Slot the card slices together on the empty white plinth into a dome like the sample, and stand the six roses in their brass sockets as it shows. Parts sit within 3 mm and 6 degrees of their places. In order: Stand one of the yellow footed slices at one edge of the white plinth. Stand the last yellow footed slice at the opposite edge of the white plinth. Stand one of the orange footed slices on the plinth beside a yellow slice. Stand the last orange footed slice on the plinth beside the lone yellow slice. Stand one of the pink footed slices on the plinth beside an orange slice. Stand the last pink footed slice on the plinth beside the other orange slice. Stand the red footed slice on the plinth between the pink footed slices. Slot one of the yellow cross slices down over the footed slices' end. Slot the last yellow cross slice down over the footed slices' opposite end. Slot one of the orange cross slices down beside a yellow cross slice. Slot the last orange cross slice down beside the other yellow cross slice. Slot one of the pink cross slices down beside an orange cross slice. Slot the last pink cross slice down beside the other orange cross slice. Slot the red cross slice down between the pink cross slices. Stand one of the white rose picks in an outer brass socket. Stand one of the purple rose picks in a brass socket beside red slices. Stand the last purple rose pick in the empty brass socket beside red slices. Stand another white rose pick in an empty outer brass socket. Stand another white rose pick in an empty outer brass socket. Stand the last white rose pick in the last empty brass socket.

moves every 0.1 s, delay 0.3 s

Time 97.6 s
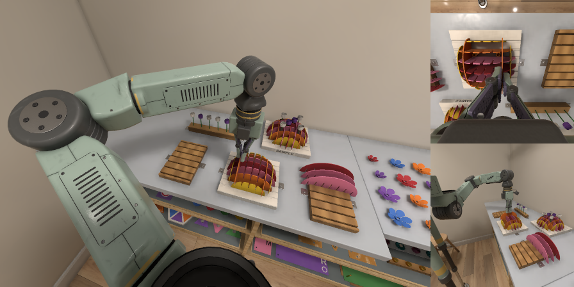C544 R518597340500600500405500531001e435542304

hold
hold
R500500500500500500510
hold
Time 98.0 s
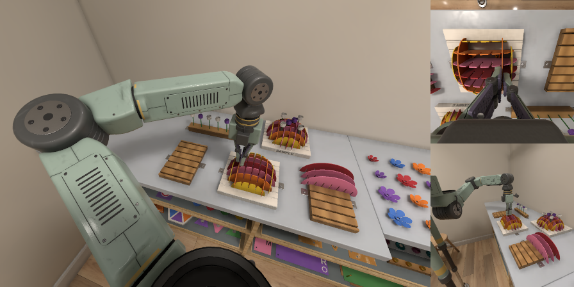C544 R518601340500600500405500531001e434543305

R500498500500500500503
R502494500
R501492500500500500495
R500492500
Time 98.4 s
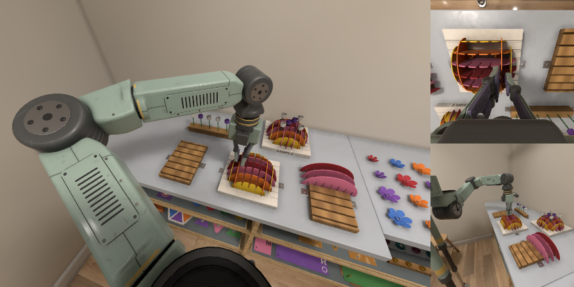C544 R517601340500600500405500531010e434543305

R500496500500511500500
R500498500500532500500
R500500500500548500500
R500500500500553500500
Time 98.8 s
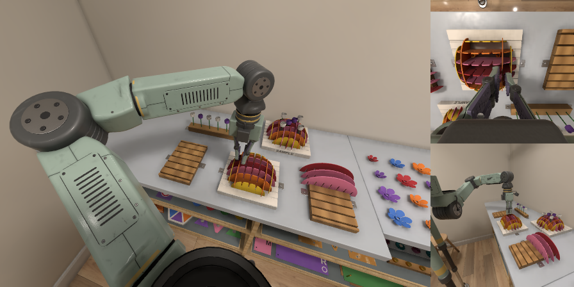C544 R518598340500600500406500533010e435542304

R500501500500553500500
R500500500500554500500e501516507
R500500500500553500500e502505503
R500500500500554500500e501504502
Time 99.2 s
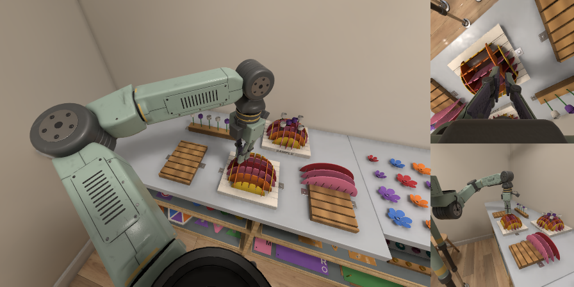C544 R518598340500600500447500585010e434549307

R500502500500542500500e500500500
R500505500500522500500e499494497
R500507500e500493497
R500508500
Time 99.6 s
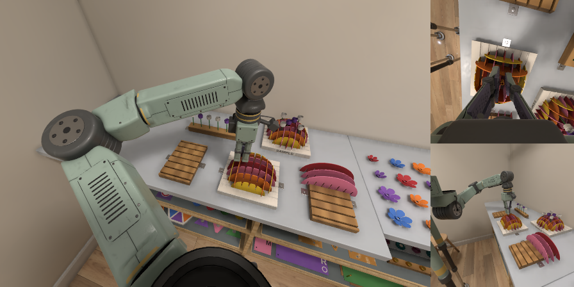C544 R518598340500600500521500598010e434553309

R500508500
R500509500
R500507500
hold
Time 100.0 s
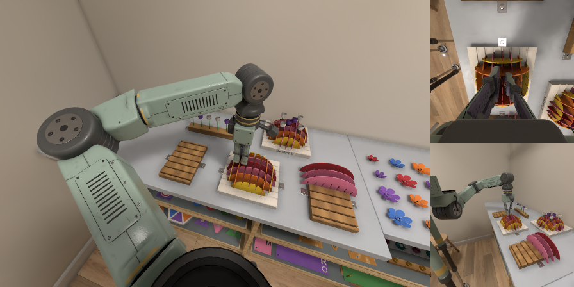C544 R518601340500600500531500595010e434552308

hold
R500494500
R504485499
R517480496
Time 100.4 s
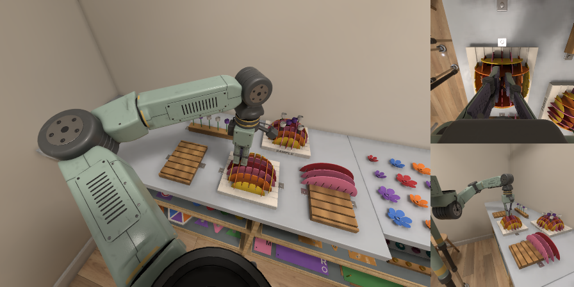C544 R518602340500600500531499595010e434553309

R532483493500500500504
R543491491
R549496490
R551499488
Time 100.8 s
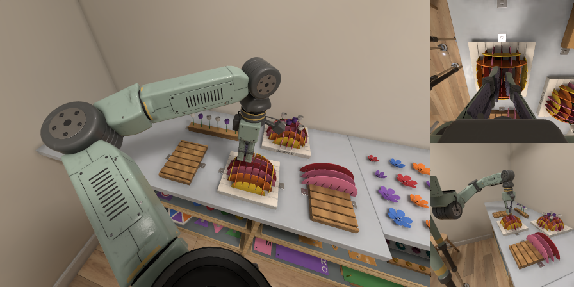C544 R523596339500600500531500595010e436549310

R552500488
R552500489
R552500489
R552500488e549503518
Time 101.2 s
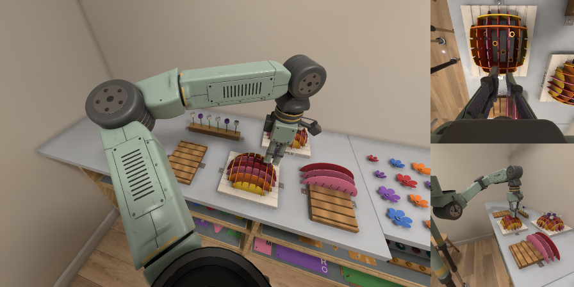C544 R541594335500600500531500595014e452544319

R551500489e550511518
R550501489e550508513
R550501489
R546505489
